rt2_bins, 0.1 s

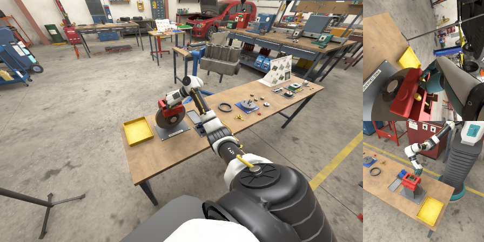R 599 -349 263, 50 -1 -86, 12 99 6, 0, tips 14 37 124, 16 58 125, 6 44 64, -10 41 57, -22 41 52. Base. Head -35 44. Camera 68 -54 748, 57 -41 -71, -58 -81 0

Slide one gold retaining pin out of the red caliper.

0 126 128 128 128 128 128 255 128 128 128 128 128 128 128 129 128 128 128 128 128 129 127 128 128 128 128 128
